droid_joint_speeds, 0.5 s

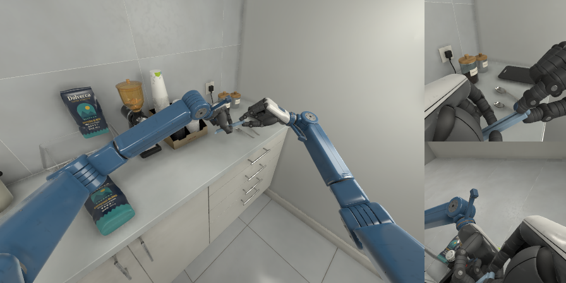R joints 48 25 -23 67 131 -73 -75, 842 -114 195, 8 89 -44, 4 44 90, 1, tips 22 49 177, 23 80 179, 9 64 89, -14 61 79, -31 60 72. L joints 65 26 -59 97 44 -65 72, 849 -56 144, 8 -53 -85, -100 0 -9, 0, tips 24 -53 153, 26 -83 155, 9 -63 90, -14 -60 80, -31 -59 72. Torso joints 369. Camera 147 3 587, 80 4 -60, 5 -100 0

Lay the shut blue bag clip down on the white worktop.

[0.01, 0.05, 0.00, -0.01, 0.04, -0.03, 0.01, 0.93, 0.000, -0.016, 0.000, -0.003, 0.017, -0.001, 0.000, 0.000, 0.003, 0.000, -0.002, 0.003, 0.000, 0.000, 0.000, 0.00, 0.00, -0.01, -0.01, -0.02, -0.02, 0.01, 1.00, 0.000, 0.000, 0.000, 0.000, 0.000, 0.000, 0.000, 0.000, 0.000, 0.000, 0.000, 0.000, 0.000, 0.000, 0.000, 0.000]
